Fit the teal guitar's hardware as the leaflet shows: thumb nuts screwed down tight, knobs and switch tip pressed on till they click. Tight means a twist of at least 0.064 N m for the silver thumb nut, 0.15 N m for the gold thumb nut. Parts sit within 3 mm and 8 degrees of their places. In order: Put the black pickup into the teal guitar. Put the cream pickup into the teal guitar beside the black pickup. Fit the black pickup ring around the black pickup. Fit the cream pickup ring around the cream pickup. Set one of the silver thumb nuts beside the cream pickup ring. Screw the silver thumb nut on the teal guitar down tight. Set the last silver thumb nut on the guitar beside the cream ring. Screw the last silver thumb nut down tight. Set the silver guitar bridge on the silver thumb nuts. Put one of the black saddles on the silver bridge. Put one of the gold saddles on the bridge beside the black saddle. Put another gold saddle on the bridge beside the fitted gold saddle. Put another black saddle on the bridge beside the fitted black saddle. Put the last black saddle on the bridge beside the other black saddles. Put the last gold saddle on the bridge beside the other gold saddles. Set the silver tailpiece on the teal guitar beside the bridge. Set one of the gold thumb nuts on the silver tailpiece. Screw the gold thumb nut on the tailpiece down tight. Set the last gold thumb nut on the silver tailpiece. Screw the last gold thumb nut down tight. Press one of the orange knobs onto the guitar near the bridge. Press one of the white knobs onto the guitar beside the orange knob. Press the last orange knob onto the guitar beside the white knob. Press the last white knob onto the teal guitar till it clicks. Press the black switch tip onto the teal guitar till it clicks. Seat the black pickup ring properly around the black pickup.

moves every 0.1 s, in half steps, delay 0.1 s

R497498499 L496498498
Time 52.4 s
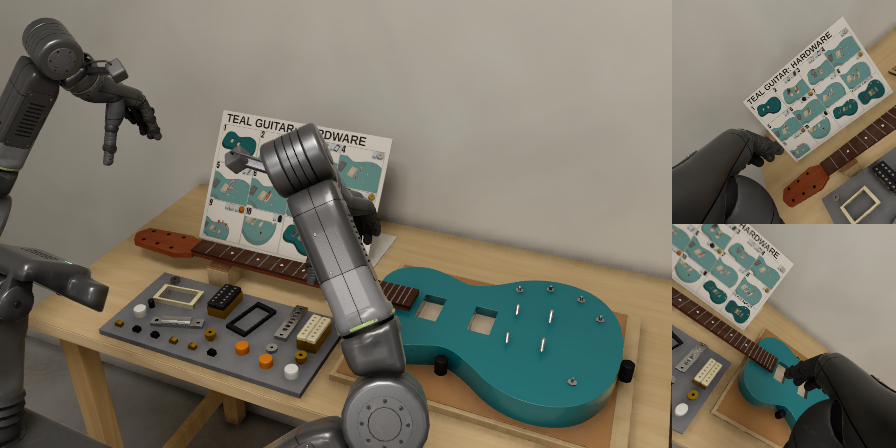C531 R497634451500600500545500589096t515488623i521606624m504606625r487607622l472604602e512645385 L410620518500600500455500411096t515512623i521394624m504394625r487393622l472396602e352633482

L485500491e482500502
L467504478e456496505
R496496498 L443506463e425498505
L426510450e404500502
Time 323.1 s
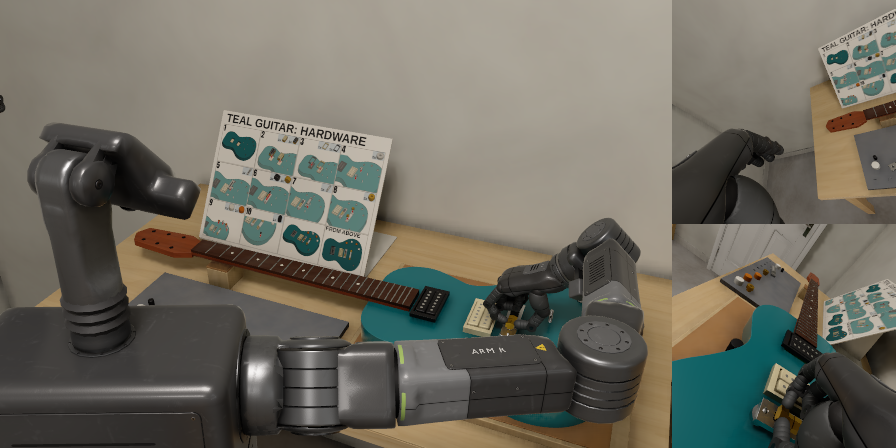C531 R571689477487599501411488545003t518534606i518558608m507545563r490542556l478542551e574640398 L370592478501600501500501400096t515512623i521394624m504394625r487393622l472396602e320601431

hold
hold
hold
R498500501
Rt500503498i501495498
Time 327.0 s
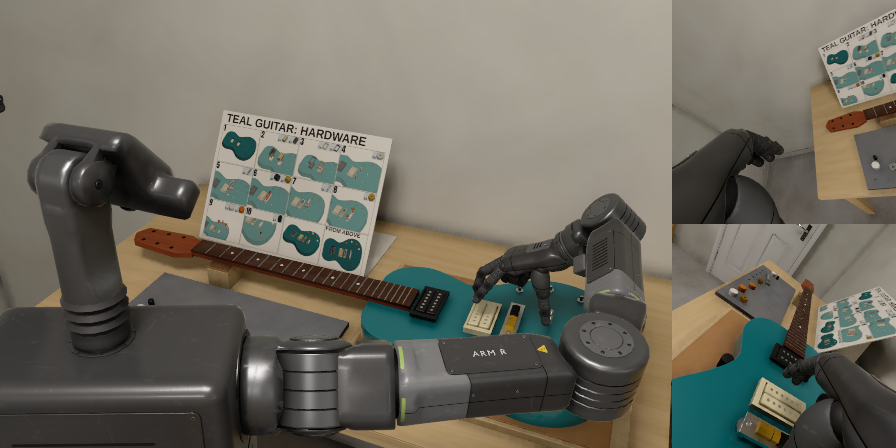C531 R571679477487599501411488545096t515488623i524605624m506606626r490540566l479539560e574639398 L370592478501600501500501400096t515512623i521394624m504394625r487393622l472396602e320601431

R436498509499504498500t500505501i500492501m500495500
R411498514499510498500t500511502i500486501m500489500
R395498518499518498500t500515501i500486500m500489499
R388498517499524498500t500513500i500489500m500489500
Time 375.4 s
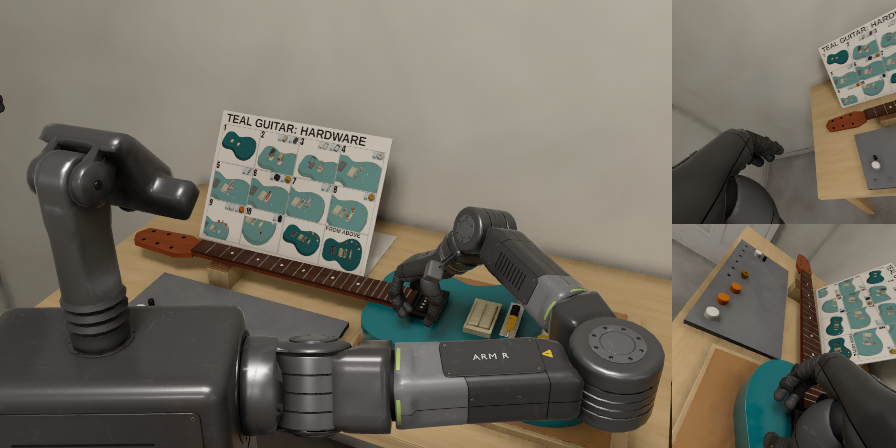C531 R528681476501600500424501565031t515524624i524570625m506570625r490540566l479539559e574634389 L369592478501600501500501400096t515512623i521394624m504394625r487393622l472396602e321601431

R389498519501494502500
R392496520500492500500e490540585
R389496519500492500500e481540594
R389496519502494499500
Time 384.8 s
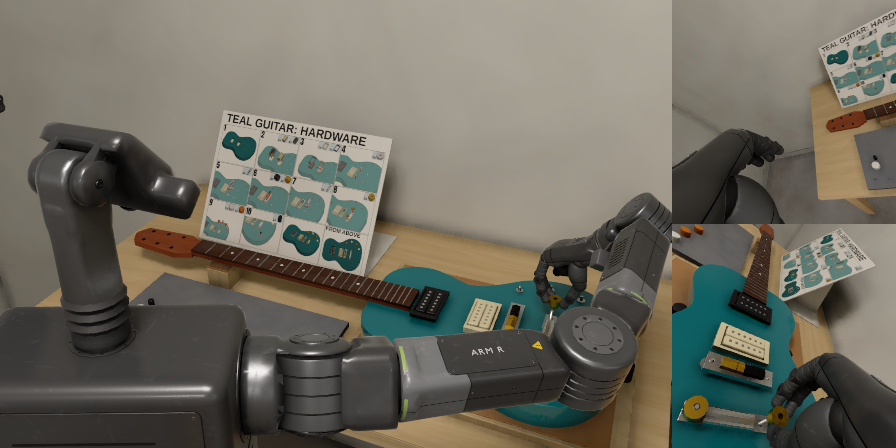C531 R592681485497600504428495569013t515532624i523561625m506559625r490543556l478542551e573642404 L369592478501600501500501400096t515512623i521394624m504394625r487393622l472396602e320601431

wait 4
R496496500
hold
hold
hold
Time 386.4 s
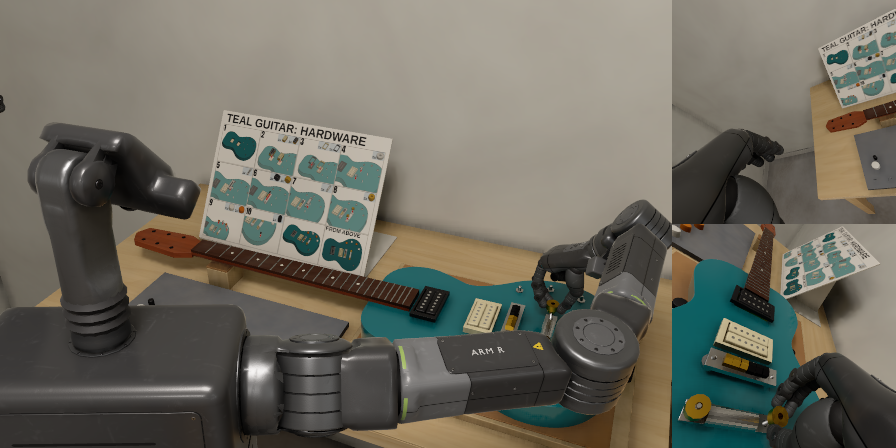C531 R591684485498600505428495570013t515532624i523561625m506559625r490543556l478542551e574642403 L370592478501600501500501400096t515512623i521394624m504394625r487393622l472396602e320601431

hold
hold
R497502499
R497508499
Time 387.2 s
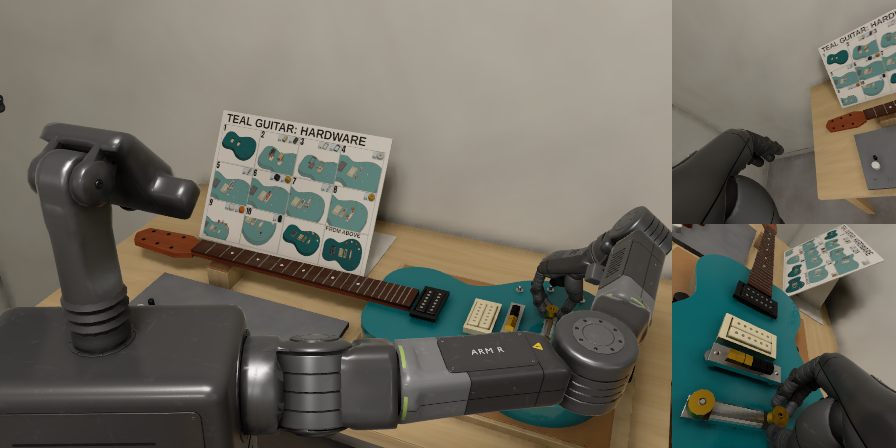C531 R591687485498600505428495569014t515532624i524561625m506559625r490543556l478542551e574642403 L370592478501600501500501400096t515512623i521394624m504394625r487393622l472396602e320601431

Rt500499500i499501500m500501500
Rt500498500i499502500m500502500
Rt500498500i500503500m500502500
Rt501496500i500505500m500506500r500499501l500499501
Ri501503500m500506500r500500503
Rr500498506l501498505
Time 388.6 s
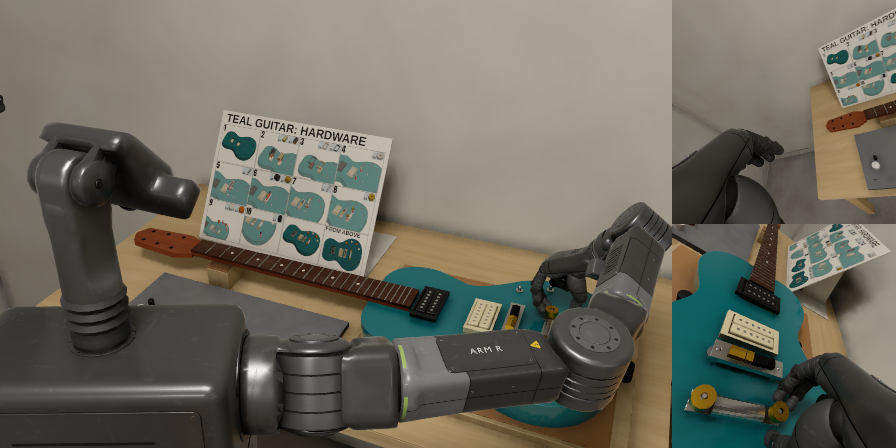C531 R593687484500600500428500569028t515526624i524570625m506568625r490540565l479539559e573643406 L369592478501600501500501400096t515512623i521394624m504394625r487393622l472396602e320601431

R493498521i498493500
R451498513i498492499
R434498492i500497500
R450496475i500501500
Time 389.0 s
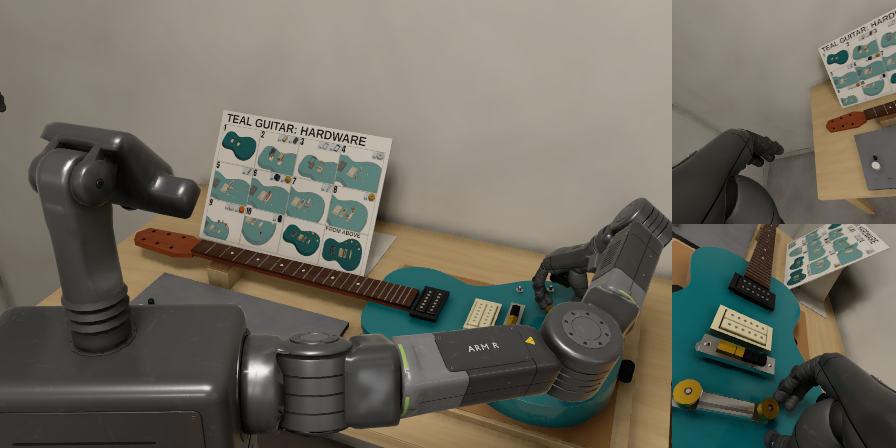C531 R594687488500600500428500569027t515525624i524568626m506568625r490541566l479539559e572645409 L370592478501600501500501400096t515512623i521394624m504394625r487393622l472396602e320601431

R497496475t503504500
R547496486t503507499i500501500
R565498506t501502500
R545500523
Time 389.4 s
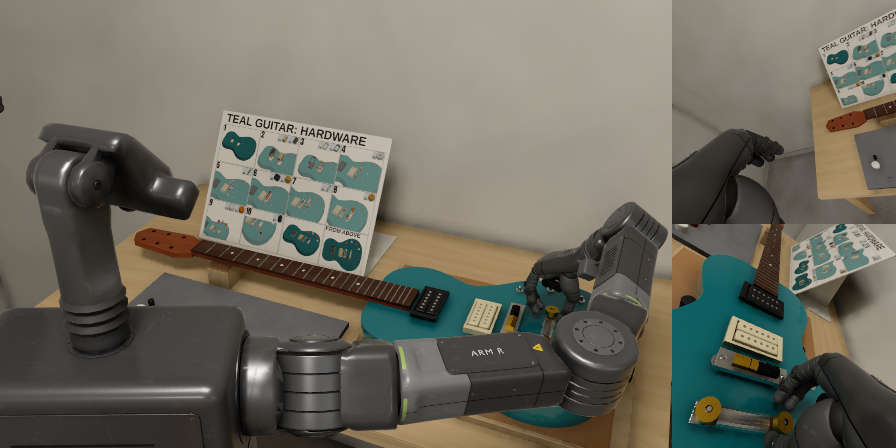C531 R592687484500600500428500569027t515526624i523568625m506568625r490541566l479539559e573643404 L369592478501600501500501400096t515512623i521394624m504394625r487393622l472396602e320601431

R496500524t500499500
R451498513i499493499
R433496490
R449494474i500499500
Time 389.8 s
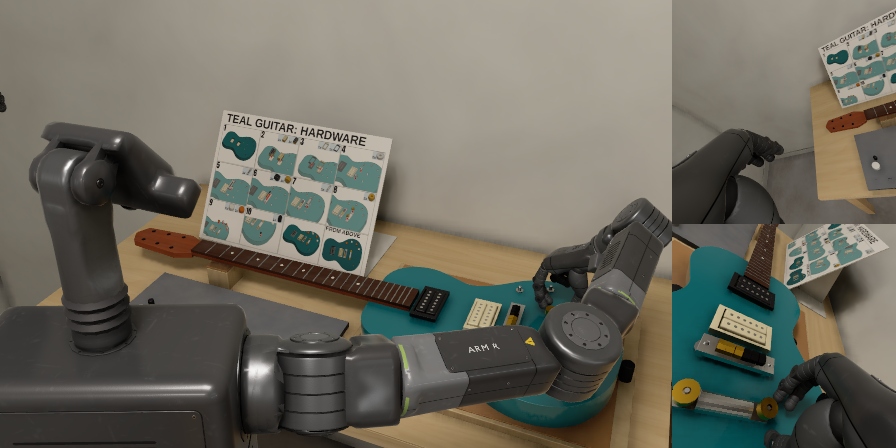C531 R593687488500600500428500569027t515526624i524568625m506568625r490541566l479539559e572645410 L370592479501600500500500400096t515512623i521394624m504394625r487393622l472396602e320601431

R497496475t503504500i500501500
R545496487t503507500
R563498507t501502500
R546500522
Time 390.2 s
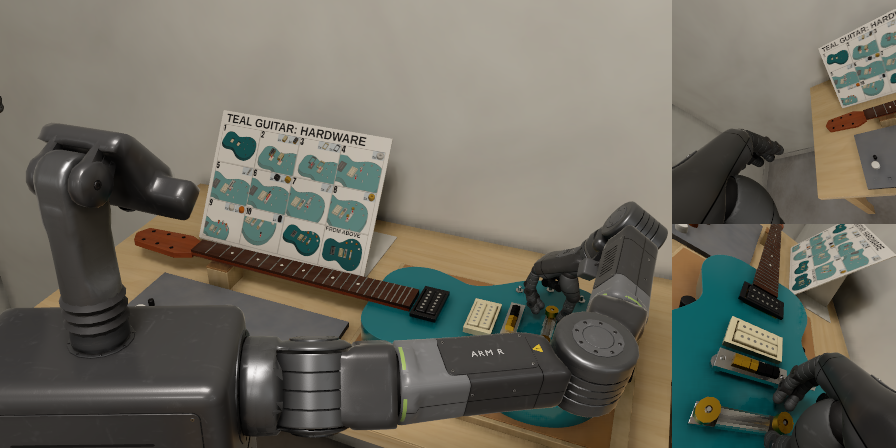C531 R591686484500600500428500569027t515526624i524568625m506568625r490541566l479539559e573643404 L369592478501600501500501400096t515512623i521394624m504394625r487393622l472396602e320601431

R498500523t500499500i499495499
R451498513i499493499
R431496491i500498500
R447496475
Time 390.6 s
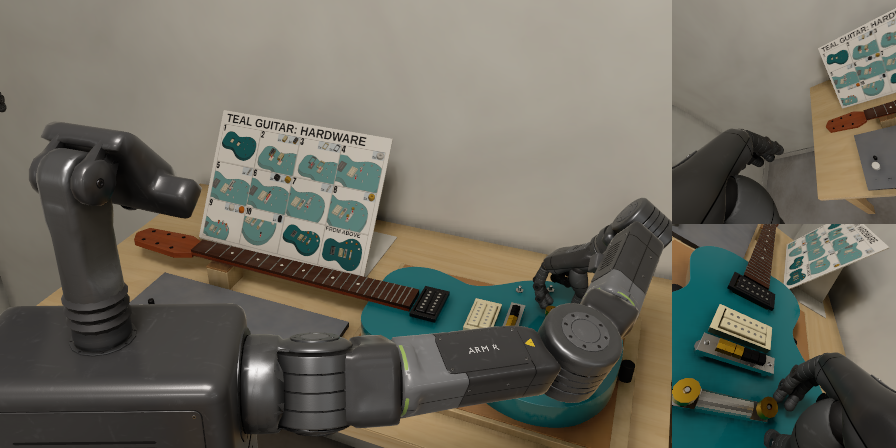C531 R593687488500600500428500569027t515526625i524568625m506568625r490541566l479539559e572646410 L370592479501600500500500400096t515512623i521394624m504394625r487393622l472396602e320601431

R498496474
R547496488t503507499
R565498506t501503500e489516554
R544500521t500501500
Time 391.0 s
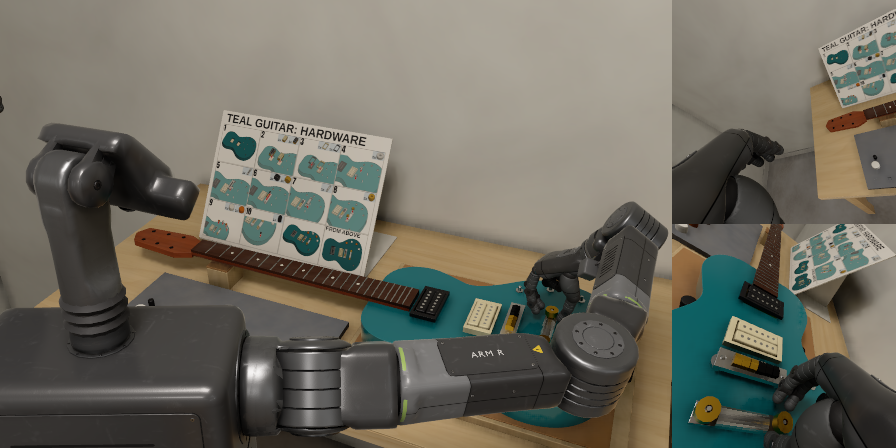C531 R592686484501600500428500569027t515525625i524567626m506568625r490541567l479539559e573644404 L369592478501600501500501400096t515512623i521394624m504394625r487393622l472396602e320601431

R498498523
R451500513i498493499
R433496490
R449494474i500500499
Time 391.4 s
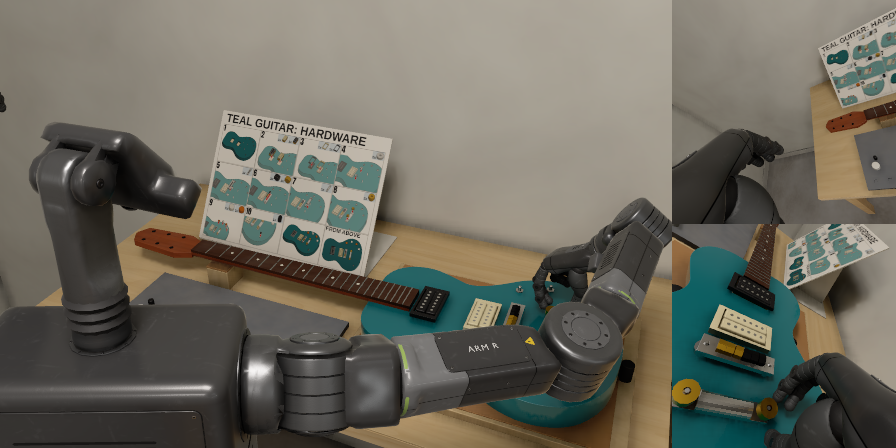C531 R594687488500600500428500569027t515526625i524568626m506568625r490541567l479539559e572645409 L370592479501600501500501400096t515512623i521394624m504394625r487393622l472396602e320601431

R497496475i500501500
R545496487t504506499
R564498509t501502499
R546500522
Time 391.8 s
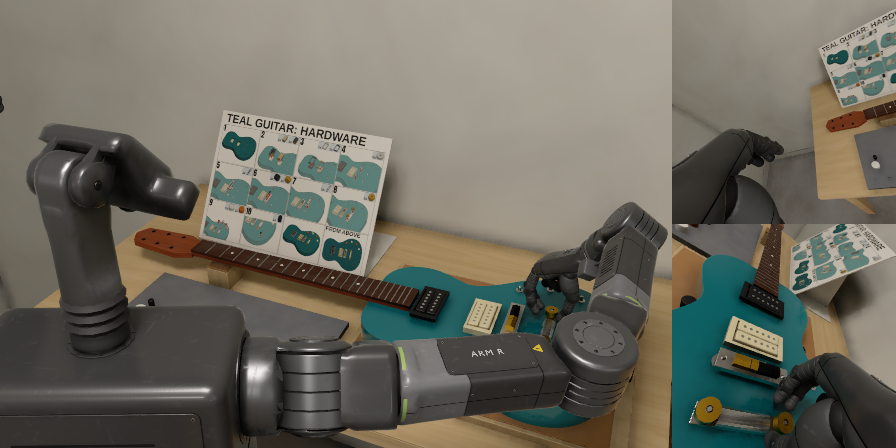C531 R591687484500600500428500569027t515526625i523568625m506568625r490541567l479539559e573643404 L369592478501600501500501400096t515512623i521394624m504394625r487393622l472396602e320601431

R498500523
R451498513i500493499
R431496491i500498499
R449494474t500499501
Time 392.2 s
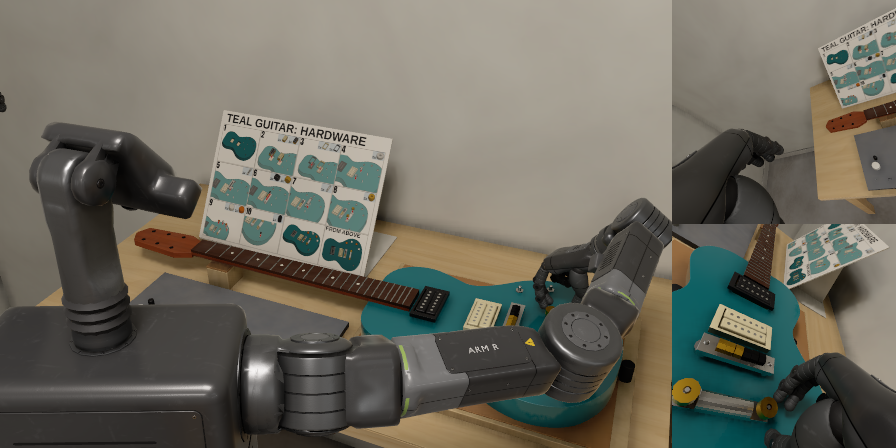C531 R593687488500600500428500569027t515526624i523568626m506568625r490541567l479539559e572646410 L370592479501600500500500400096t515512623i521394624m504394625r487393622l472396602e320601431

R497496475t504504500i500501500
R545496487
R563498507
R546500522
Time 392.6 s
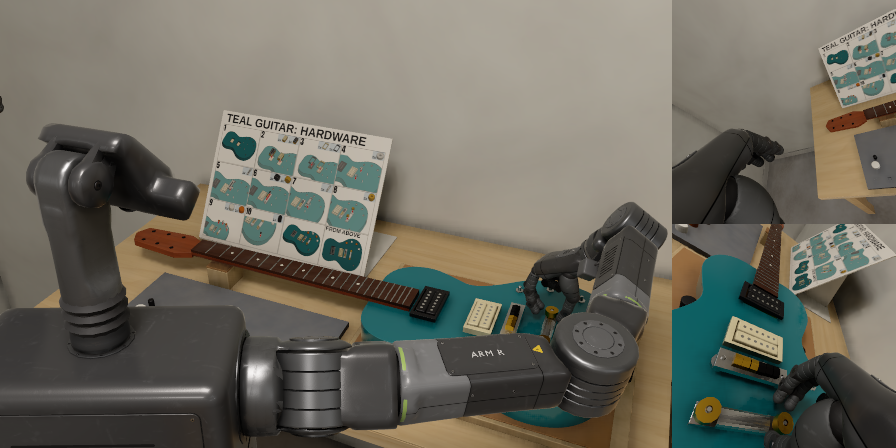C531 R591687484500600500428500569027t515526624i524568625m506568625r490541567l479539559e573644404 L369592478501600501500501400096t515512623i521394624m504394625r487393622l472396602e320601431

R498500523
R451498513i499493499
R431496491i500498500
R444494472
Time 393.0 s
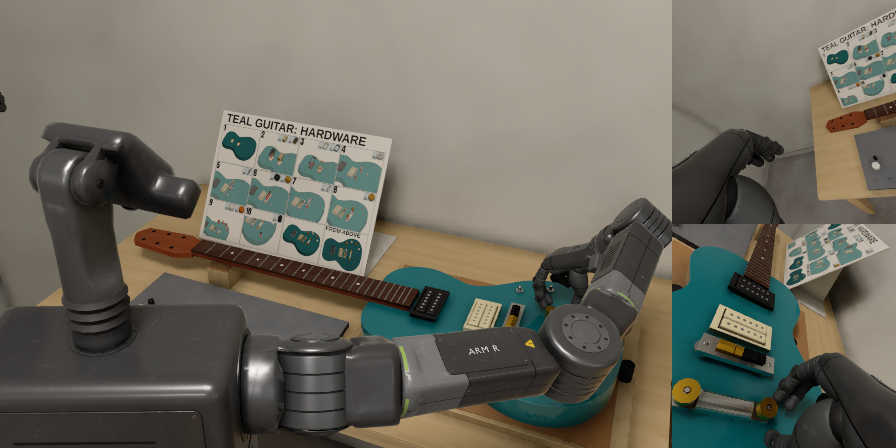C531 R593687488500600500428500569027t515526624i524568625m506568625r490541567l479539559e572646410 L370592479501600500500500400096t515512623i521394624m504394625r487393622l472396602e320601431

R473496467
R503498474t503507499
R526498498t501502500
R529498519
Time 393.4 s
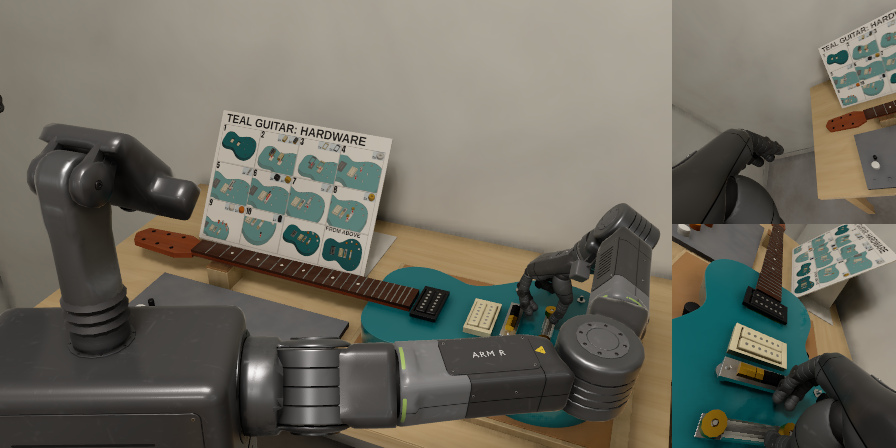C531 R587687483501600500428501569027t515526624i524567625m506568625r490541567l479539559e574641400 L369592478501600501500501400096t515512623i521394624m504394625r487393622l472396602e320601431

R519498520t500499500
R506498508
hold
hold
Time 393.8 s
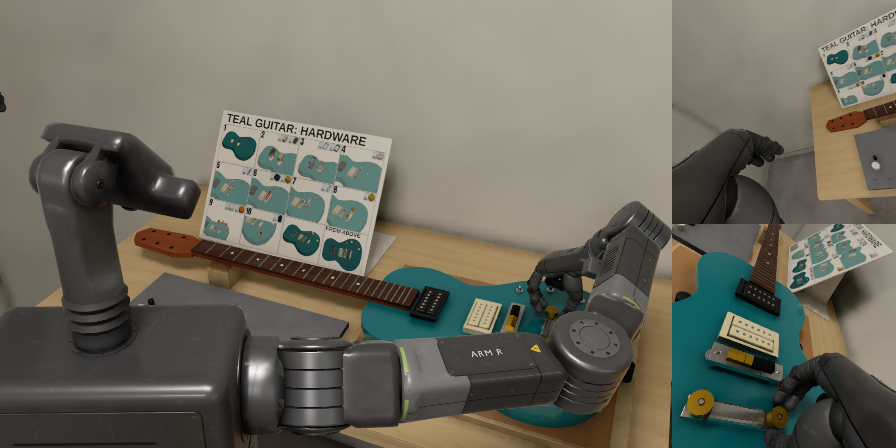C531 R592687486500600500428500569027t515526624i524567625m506568625r490541567l479539559e573645406 L370592478501600501500501400096t515512623i521394624m504394625r487393622l472396602e320601431

hold
R510498493
R522498489
R534498501
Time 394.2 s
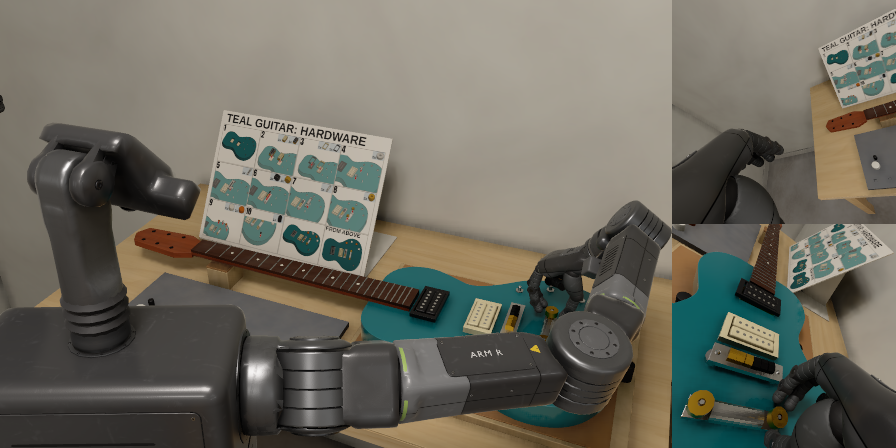C531 R591687485500600500428500569027t515526624i524567625m506568625r490541567l479539559e573645406 L369592478501600501500501400096t515512623i521394624m504394625r487393622l472396602e320601431

R531498518
R494498523
R449498514i498492498
R433498490i499497499
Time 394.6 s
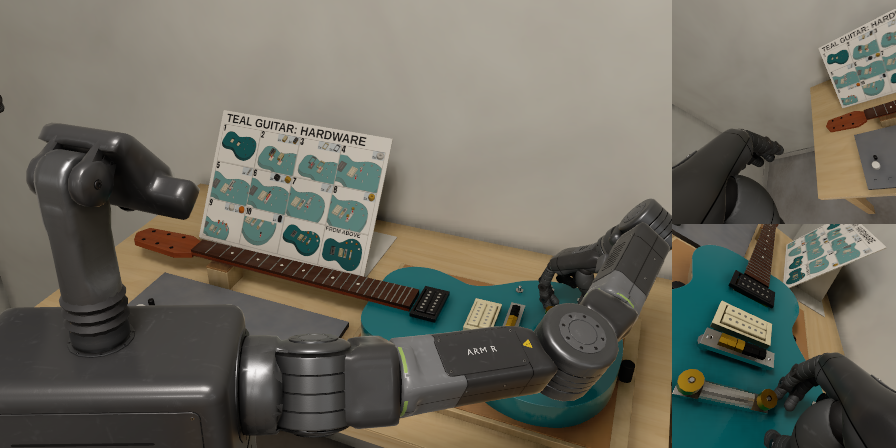C531 R596687488500600500428500569028t515526624i524570626m506568625r490541567l479539559e571647412 L369592478501600501500501400096t515512623i521394624m504394625r487393622l472396602e320601431

R449496474i499500500
R498496474t503504500i500501500
R546496489t503506500
R564498509t501502500e487520560
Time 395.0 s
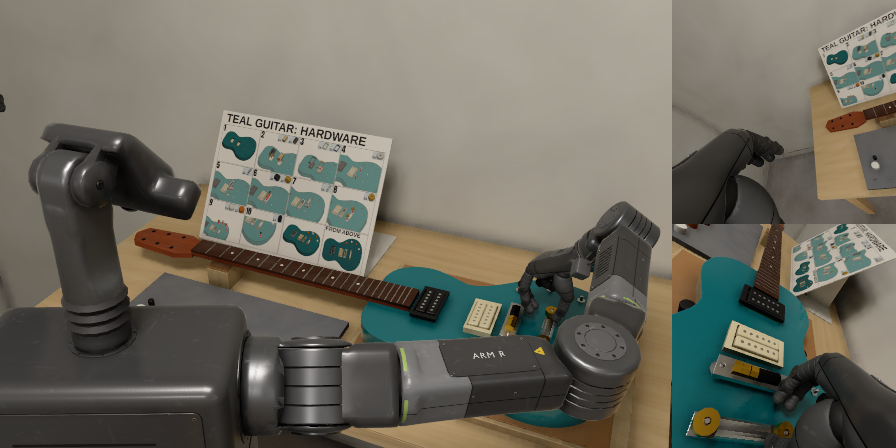C531 R587687485501600500428501569030t514523624i523567625m506568625r490541567l479539559e574643402 L370591478501600501500501400096t515512623i521394624m504394625r487393622l472396602e320601431

R545500523
R497500521i499495500
R451500513t500499500i499493500
R433496490i500498500
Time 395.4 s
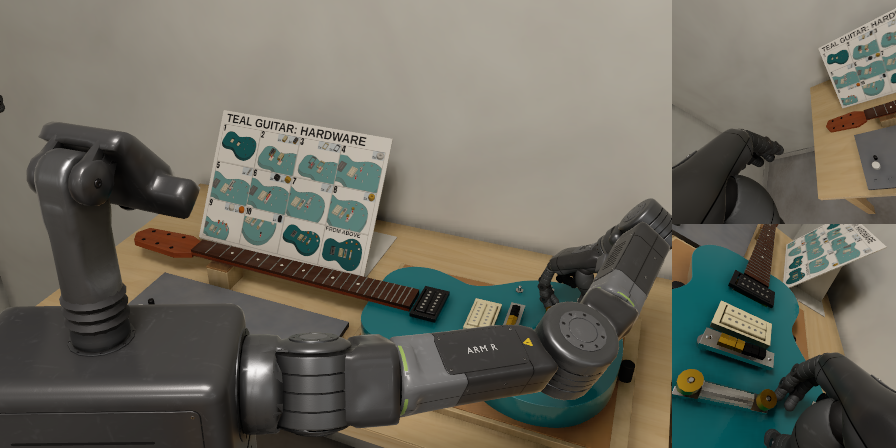C531 R596687488500600500428500569027t515526624i524569625m506568625r490541567l479539559e571647412 L370592478501600501500501400096t515512623i521394624m504394625r487393622l472396602e320601431

R447494475
R498494474t503504500i500501500
R547496488t503507499
R566498508t501502500
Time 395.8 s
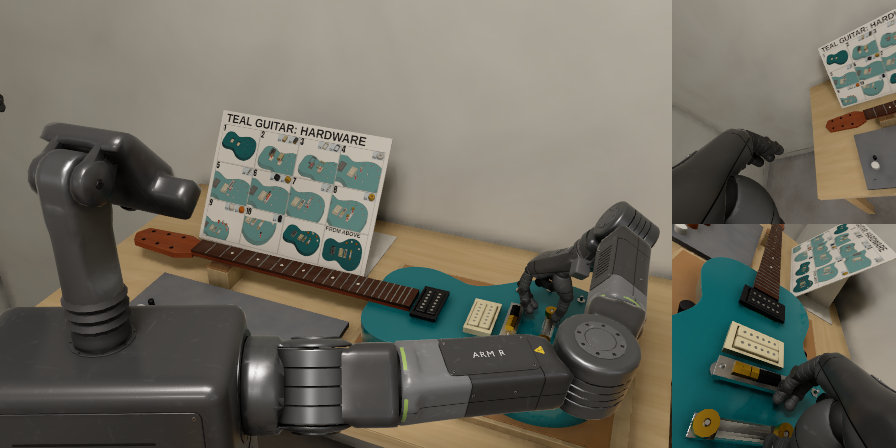C531 R588687484501600500428501569029t515524625i524567625m506568625r490541567l479539559e574643402 L369591478501600501500501400096t515512623i521394624m504394625r487393622l472396602e320601431

R545502523
R495500522t500499500i499495499
R451498513i499493499
R433496490i500498499
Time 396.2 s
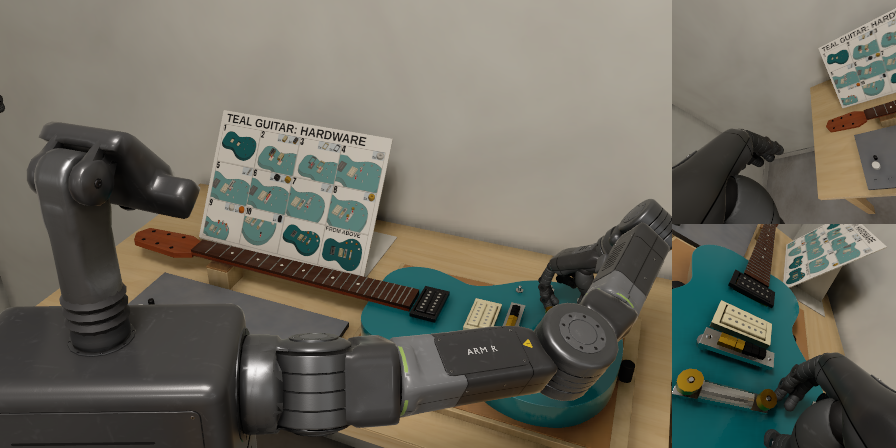C531 R597687487499600500428500569028t515526625i524571626m506568625r490541567l479539559e571647412 L369592478501600501500501400096t515512623i521394624m504394625r487393622l472396602e320601431

R449496474
R498496474t503504500i500501500
R547496488t503507499
R564498509t501502500
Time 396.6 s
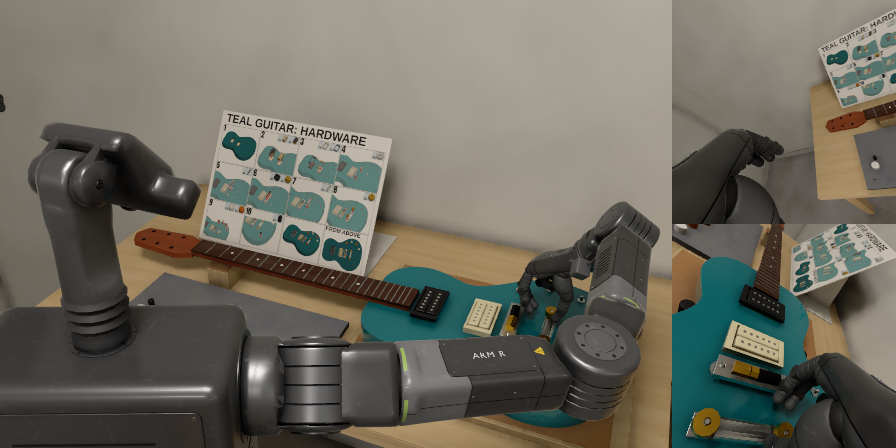C531 R587687485501600500428501569030t514522625i524567625m506568625r490541567l479539559e574644402 L370591478501600501500501400096t515512623i521394624m504394625r487393622l472396602e320601431

R544500521
R495500522t500499500
R451498513i499493499
R433496490i500498500
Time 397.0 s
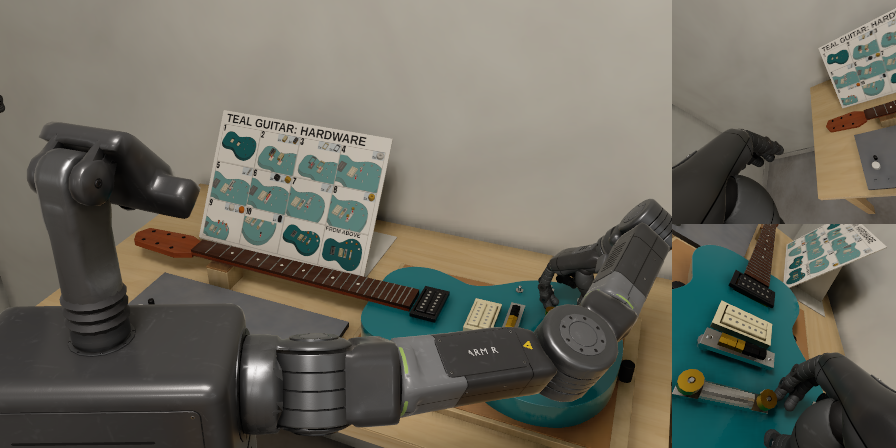C531 R596687488499600500428500569028t515526624i524569626m506568625r490541567l479539559e571648412 L370592478501600501500501400096t515512623i521394624m504394625r487393622l472396602e320601431

R449494474
R498496474t503504500
R547496488t503507500
R564498509t501502500
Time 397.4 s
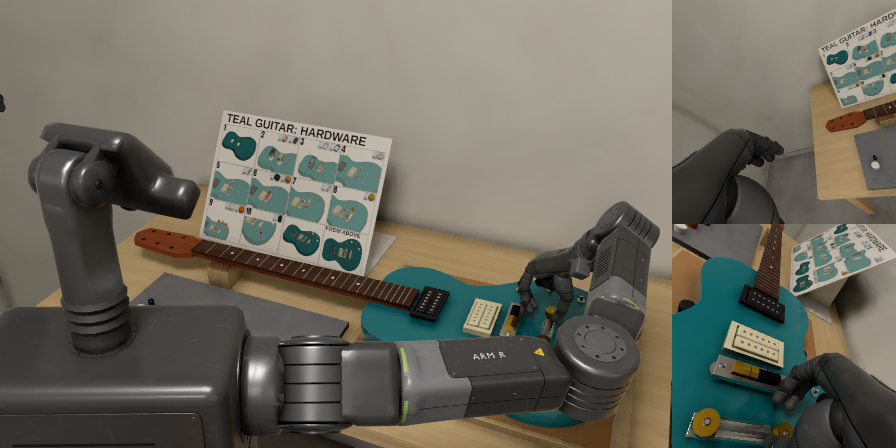C531 R588687484501600500428501569029t515524624i524567625m506568625r490541567l479539559e574644402 L369591478501600501500501400096t515512623i521394624m504394625r487393622l472396602e320601431

R545500523
R497500521t500499500
R451498513i499493499
R431496491i499498499
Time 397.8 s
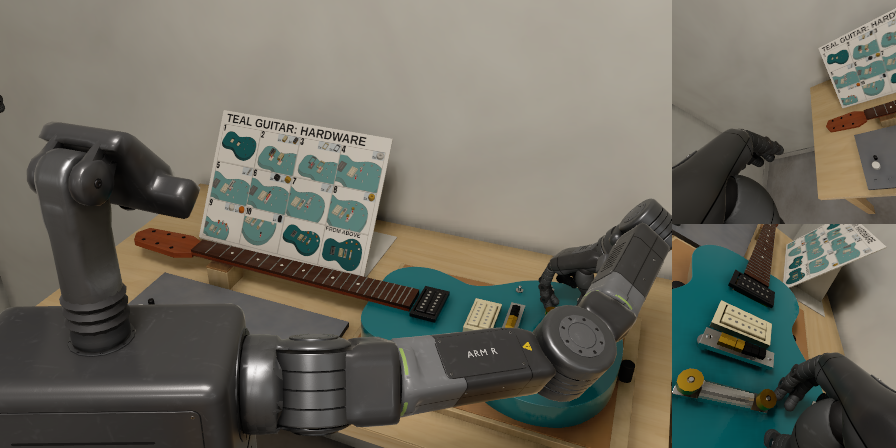C531 R596687488499600500428500569027t515526624i524569626m506568625r490541567l479539559e571648413 L369592478501600501500501400096t515512623i521394624m504394625r487393622l472396602e320601431

R447494475
R498496474i500501500
R547496488t503507499
R566500508t501502499
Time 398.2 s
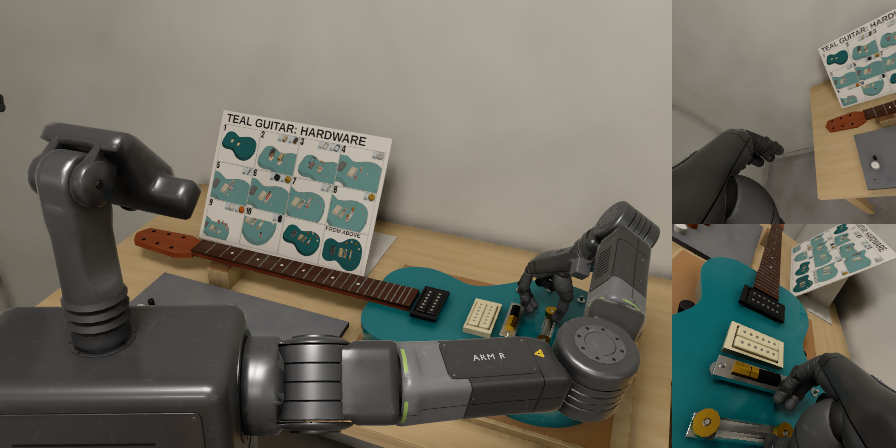C531 R588687484501600500428501569029t515524625i523567625m506568625r490541567l479539559e574645403 L369591478501600501500501400096t515512623i521394624m504394625r487393622l472396602e320601431

R544500521t500501500
R495500522e494500521
R451498513i499493499e507488470
R433496490e515476435
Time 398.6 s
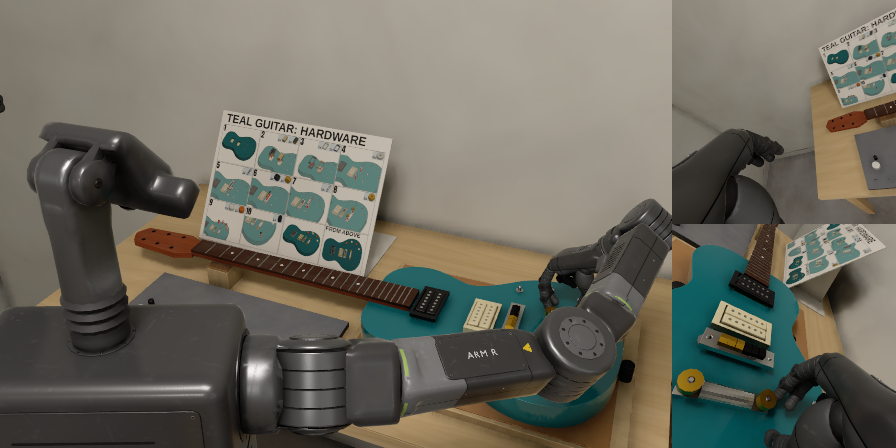C531 R596687488500600500428500569028t515526624i524569626m506568625r490541567l479539559e571648413 L370592479501600501500501400096t515512623i521394624m504394625r487393622l472396602e320601431

R447494475i500499500e513470436
R497496475i500501500
R546496489t504506499
R565500506t501502499
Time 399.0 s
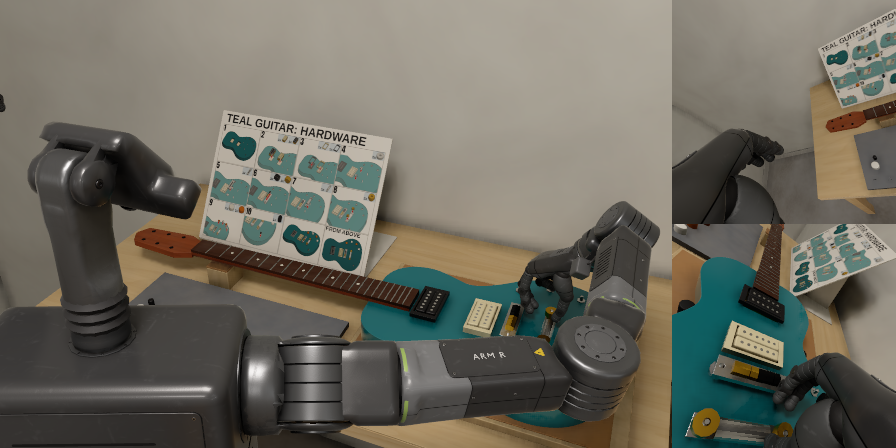C531 R588687484501600500428501569028t514524625i524567625m506568625r490541567l479539559e574644402 L369591478501600501500501400096t515512623i521394624m504394625r487393622l472396602e320601431

R545500523
R495500522t499499500i499495499
R451498513i499493499
R433496490
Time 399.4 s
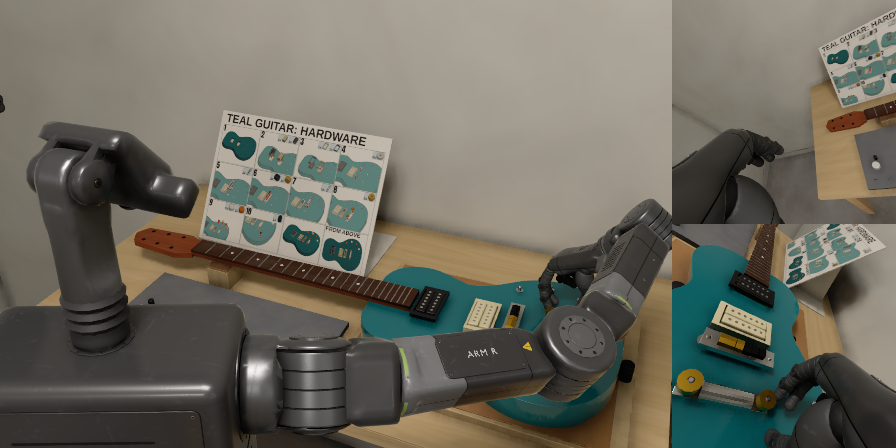C531 R596687488499600500428500569027t515526624i524569625m506568625r490541567l479539559e571648413 L370592478501600501500501400096t515512623i521394624m504394625r487393622l472396602e320601431

R445494474i500499500
R473496467t504504500i500501500
R503496474t505507499
R526496498t502503500
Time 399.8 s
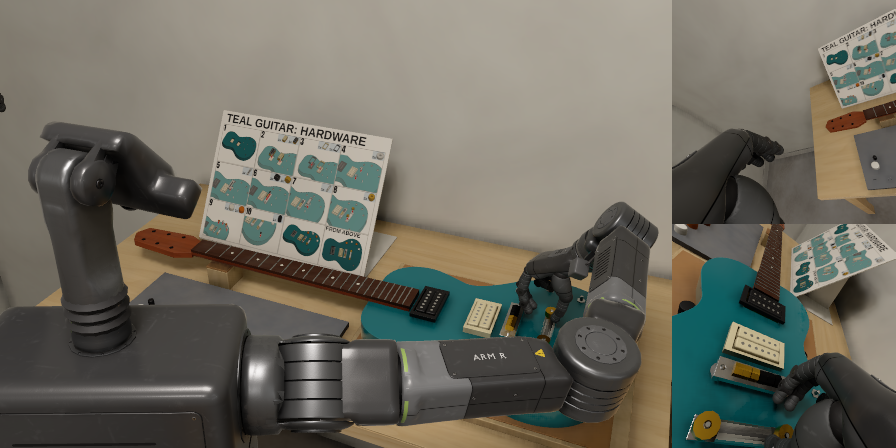C531 R586687484501600500428501569029t514524624i524567625m506568625r490541567l479539559e574643401 L370591478501600501500501400096t515512623i521394624m504394625r487393622l472396602e320601431

R529498519t501500500
R517500521t499499500
hold
hold
